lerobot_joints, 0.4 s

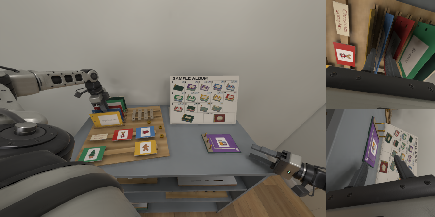R joints 74 27 -123 45 25 64 130, 563 -98 63, 14 97 -22, -19 25 95, 62. L joints 56 99 -73 79 103 -73 -66, 299 622 110, 6 -6 -100, 70 72 0, 23. Torso joints 467. Base. Camera 108 53 504, 63 49 -60, 62 -79 0
{"right_j1.pos": 73.9, "right_j2.pos": 26.9, "right_j3.pos": -123.4, "right_j4.pos": 45.1, "right_j5.pos": 24.7, "right_j6.pos": 63.7, "right_j7.pos": 130.0, "right_grip.pos": 57, "left_j1.pos": 55.8, "left_j2.pos": 98.7, "left_j3.pos": -72.7, "left_j4.pos": 78.7, "left_j5.pos": 102.9, "left_j6.pos": -72.6, "left_j7.pos": -65.7, "left_grip.pos": 21, "t1.pos": 466.9, "forward.pos": 0.0, "left.pos": 0.0, "turn_left.pos": 0.0}

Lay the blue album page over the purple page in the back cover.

{"right_j1.pos": 73.9, "right_j2.pos": 26.9, "right_j3.pos": -123.4, "right_j4.pos": 45.1, "right_j5.pos": 24.7, "right_j6.pos": 63.8, "right_j7.pos": 130.0, "right_grip.pos": 57, "left_j1.pos": 55.7, "left_j2.pos": 98.7, "left_j3.pos": -72.7, "left_j4.pos": 78.6, "left_j5.pos": 103.0, "left_j6.pos": -72.6, "left_j7.pos": -65.8, "left_grip.pos": 0, "t1.pos": 466.9, "forward.pos": 0.0, "left.pos": 0.0, "turn_left.pos": 0.0}
